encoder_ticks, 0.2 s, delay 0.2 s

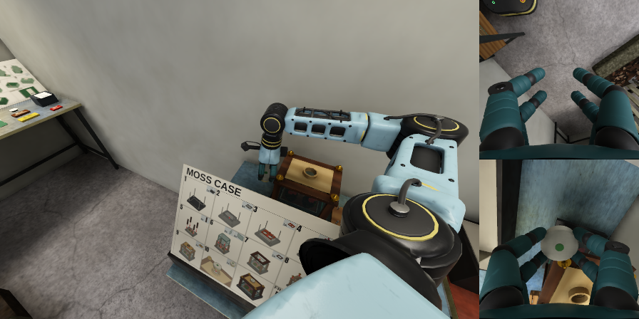R joints 73 89 -80 117 86 -84 76, 386 -388 224, 1 0 -100, 68 -73 0, 32, tips 19 -23 130, 19 25 131, -19 25 131, -19 -24 131. L joints 124 76 -123 103 -82 88 109, 444 393 297, 0 0 -100, 10 100 0, 36, tips 19 26 131, 19 -26 131, -19 -26 131, -19 26 131. Torso joints 795. Base. Head -39 44. Camera 117 -51 699, 56 -45 -70, -62 -78 0
2877,3057,1142,3385,3029,1095,2914,32,19,-23,130,19,25,131,-19,25,131,-19,-24,131,3462,2912,649,3223,1112,3053,3292,36,19,26,131,19,-26,131,-19,-26,131,-19,26,131,795,0,0,2048,1608,2549

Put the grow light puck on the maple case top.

2977,3235,1137,3367,3103,1018,2547,17,19,-12,127,19,6,125,-19,6,125,-19,-6,125,3462,2912,649,3224,1111,3052,3293,36,19,26,131,19,-26,131,-19,-26,131,-19,25,131,795,0,0,2048,1609,2549
